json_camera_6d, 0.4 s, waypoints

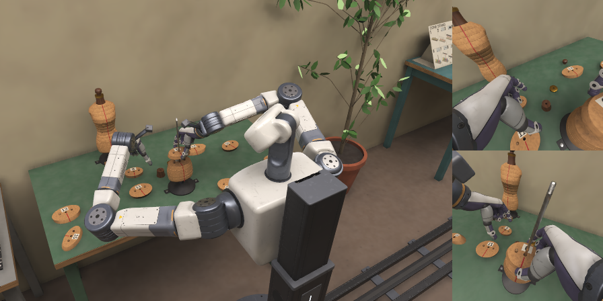R -191 1 1550, -40 83 39, -49 -56 67, 41, tips 16 9 125, 15 84 126, 6 45 62, -10 43 56, -22 41 51. L -333 22 1591, 36 62 70, 42 56 -71, 57, tips 15 2 124, 14 -95 126, 6 -44 74, -10 -40 66, -21 -39 60. Base. Camera 1889, 1 -81 -59
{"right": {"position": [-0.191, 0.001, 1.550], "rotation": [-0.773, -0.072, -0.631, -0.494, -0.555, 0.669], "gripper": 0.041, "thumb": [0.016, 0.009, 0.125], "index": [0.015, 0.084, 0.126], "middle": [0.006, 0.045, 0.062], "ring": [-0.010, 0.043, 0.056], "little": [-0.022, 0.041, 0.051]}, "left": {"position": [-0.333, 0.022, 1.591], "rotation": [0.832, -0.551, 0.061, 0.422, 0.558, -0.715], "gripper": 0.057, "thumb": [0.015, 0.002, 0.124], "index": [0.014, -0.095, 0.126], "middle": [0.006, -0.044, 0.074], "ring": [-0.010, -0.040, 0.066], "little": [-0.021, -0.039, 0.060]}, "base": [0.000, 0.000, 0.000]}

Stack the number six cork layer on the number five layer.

{"right": {"position": [-0.191, 0.029, 1.571], "rotation": [-0.773, -0.072, -0.631, -0.494, -0.556, 0.669], "gripper": 0.025, "thumb": [0.017, 0.024, 0.123], "index": [0.016, 0.069, 0.125], "middle": [0.006, 0.045, 0.063], "ring": [-0.011, 0.043, 0.056], "little": [-0.021, 0.041, 0.050]}, "left": {"position": [-0.333, 0.022, 1.591], "rotation": [0.832, -0.551, 0.061, 0.422, 0.558, -0.715], "gripper": 0.057, "thumb": [0.015, 0.002, 0.124], "index": [0.014, -0.096, 0.125], "middle": [0.006, -0.044, 0.074], "ring": [-0.010, -0.040, 0.066], "little": [-0.021, -0.039, 0.060]}, "base": [0.000, 0.000, 0.000]}
